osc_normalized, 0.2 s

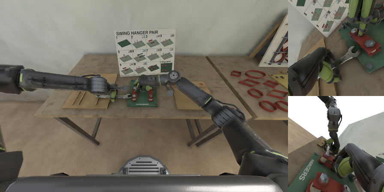R 491 45 43, 2 62 -79, 1 79 62, 0, tips 21 44 80, 17 51 125, 6 44 75, -10 40 66, -22 38 60. L 476 176 -1, -2 5 -100, -100 1 2, 17, tips 17 -25 106, 17 -69 108, 7 -44 73, -10 -42 63, -22 -40 56. Base. Head 0 50. Camera 97 0 463, 64 0 -76, 0 -100 0

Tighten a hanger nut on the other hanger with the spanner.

[0.000, 0.000, 0.000, 0.000, 0.000, 0.000, 1.00, 0.000, 0.000, 0.000, 0.000, 0.000, 0.000, 0.000, 0.000, 0.000, 0.000, 0.000, 0.000, 0.000, 0.000, 0.000, 0.000, 0.000, 0.000, 0.000, 0.000, 0.000, 0.65, 0.000, 0.000, 0.000, 0.000, 0.000, 0.000, 0.000, 0.000, 0.000, 0.000, -0.001, 0.012, -0.002, 0.000, 0.009, 0.000, 0.000, 0.000, 0.000, 0.000]
